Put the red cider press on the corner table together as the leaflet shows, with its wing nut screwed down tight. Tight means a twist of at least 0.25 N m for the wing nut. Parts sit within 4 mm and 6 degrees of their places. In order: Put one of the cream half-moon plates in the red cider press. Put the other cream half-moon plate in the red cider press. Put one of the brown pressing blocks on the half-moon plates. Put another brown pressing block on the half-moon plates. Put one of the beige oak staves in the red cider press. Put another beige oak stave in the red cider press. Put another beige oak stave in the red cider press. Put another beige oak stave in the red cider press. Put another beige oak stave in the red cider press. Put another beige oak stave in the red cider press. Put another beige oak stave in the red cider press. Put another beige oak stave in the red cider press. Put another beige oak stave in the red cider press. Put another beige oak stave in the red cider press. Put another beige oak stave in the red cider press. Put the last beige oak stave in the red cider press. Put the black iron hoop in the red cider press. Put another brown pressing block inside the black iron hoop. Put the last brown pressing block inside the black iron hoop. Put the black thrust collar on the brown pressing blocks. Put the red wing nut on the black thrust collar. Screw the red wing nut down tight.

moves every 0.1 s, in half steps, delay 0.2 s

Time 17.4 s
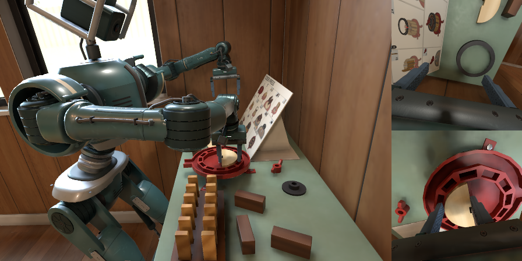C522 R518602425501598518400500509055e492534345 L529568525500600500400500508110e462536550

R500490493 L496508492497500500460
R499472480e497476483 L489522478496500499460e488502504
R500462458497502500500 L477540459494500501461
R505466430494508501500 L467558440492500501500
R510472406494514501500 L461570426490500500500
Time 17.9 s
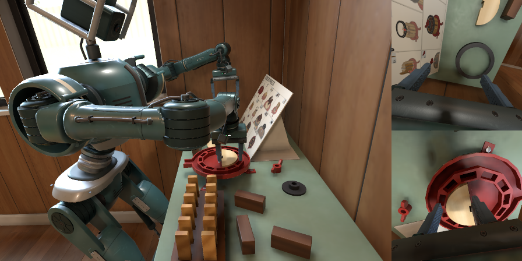C522 R518599423501598518400500509062e491532343 L528570523500600499400500508099e461536550

R509474389494518501500 L459574422490500500500
R510474382493518503500 L458574424489500502500
R511472380493518503500 L458574424489500502500e496490502
R512474379492518501500 L460570428489500502500e503482502
R511474376490518503500 L466558437490500500500e509484501
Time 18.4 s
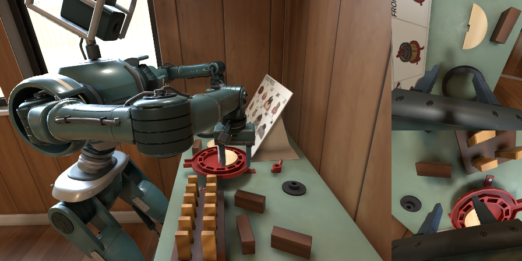C522 R521590397503599512402500522062e483526324 L518589504499600491400500508069e456539551

R510474378492520504500 L476544454493500500500e517488497
R511472380493520503500 L485532472494500501500e513490499
R509474386493518503500 L492520487
R509478401493514503500 L496508495
R505484423495512504500
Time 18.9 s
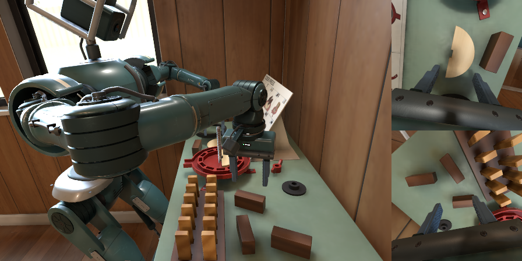C522 R524583363502600505408500539062e469521307 L510604489498599483400500508069e459535550

R505488447496508502500
R504492471497504500500
R501498488
hold
hold
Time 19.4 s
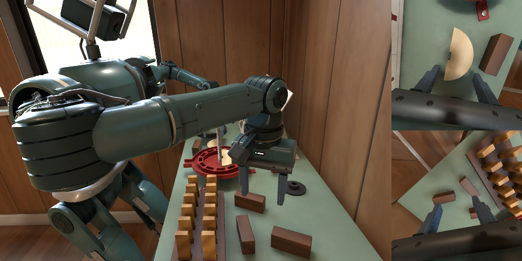C522 R526579344500600501412500548062e462520302 L509605488498598483400500508069e460534550

hold
hold
hold
R500500503
hold
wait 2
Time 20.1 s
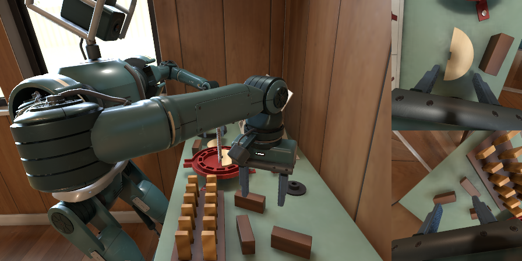C522 R526579344500600500412500548062e462520302 L509605488498598483400500508069e460534550

L496520495
L492536490
L494534491
L498526496
L498516499
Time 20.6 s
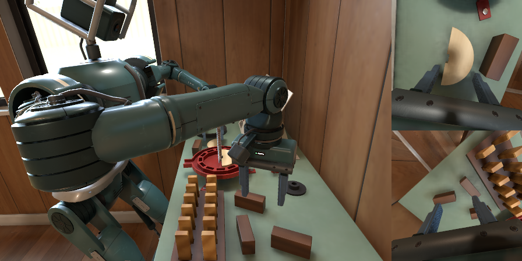C522 R526579344500600500412500548062e463520302 L508610487498598483400500508069e461534550

hold
L500500500500502497500
L500500500500502497472
L500500500500500500500
hold
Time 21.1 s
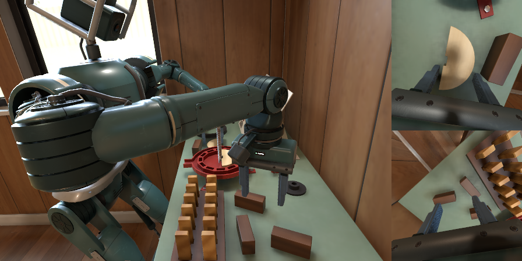C522 R526579344500600500412500548062e463520302 L508613487499598483400500508069e463534550

hold
hold
hold
L500474500
L501446498
L498426486
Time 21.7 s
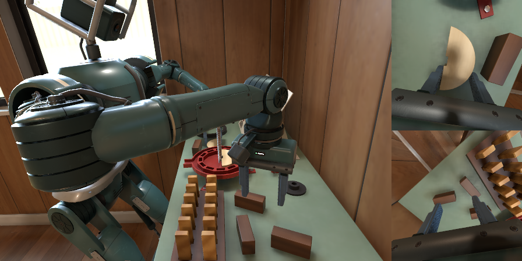C522 R526579344500600500412500548062e463520302 L508612487499599483400500508055e463534550

L495412469
L490402451
L488400438
L485402431499500502500
L484404425
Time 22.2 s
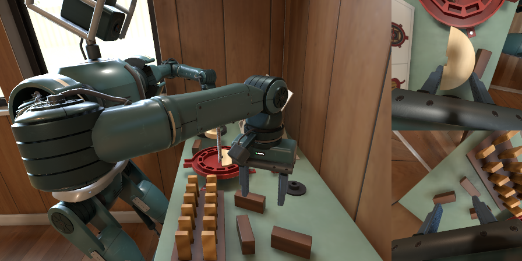C522 R526579344500600500412500548062e463520302 L507589479499599483400501508055e463533550

L483412417
L481428409e588432445
L478456399499500502500
L478486396
L482528414
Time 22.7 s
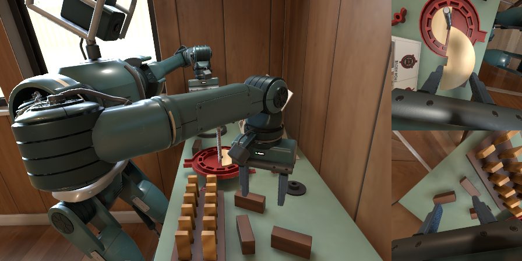C522 R526579344500600500412500548062e463520302 L502566456499599483400501508055e484519540

L488564440
L495594469e537522465
L501608491
L508596499
L516576502
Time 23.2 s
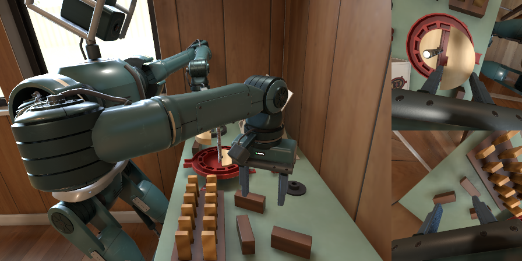C522 R526579344500600500412500548062e463520302 L499580439499599483400500508055e503514522

L517554500500498500500
L512536501
L507518500
hold
hold
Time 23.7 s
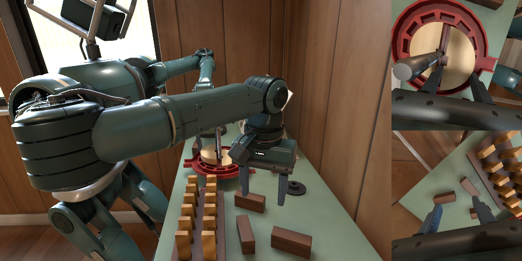C522 R526579344500600500412500548062e463520302 L502596439499599483400500507055e506523520

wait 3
L504500498500502500500
L506500495
L509500491
L510500492
L509502494498502499500
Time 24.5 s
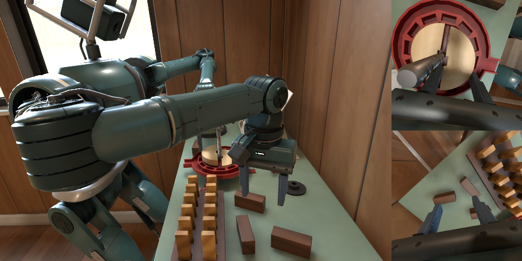C522 R526579344500600500412500548062e463520302 L503597438499599483400500508055e507523519

L505504496
L501508498
L500510500
L497510500
L500500500500500500500
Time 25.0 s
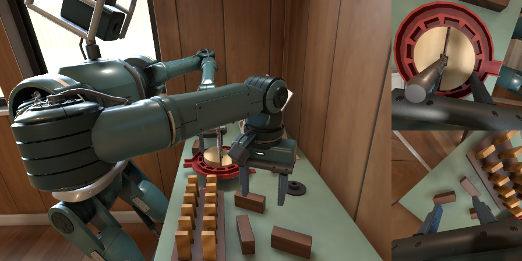C522 R526579344500600500412500548062e463520302 L505598437499598483400501509055e508524518

L499500502
hold
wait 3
L497498500
L497494500
L499492502
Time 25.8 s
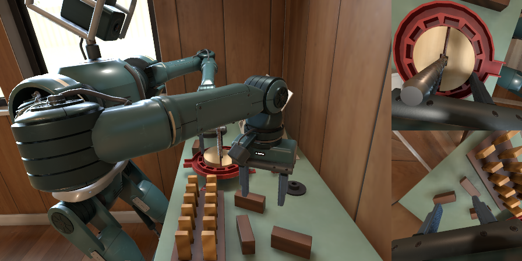C522 R526579344500600500412500548062e463520302 L505598437500598482400501509055e508524518

L500492500
hold
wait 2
L501498498
L502496497
L502498497
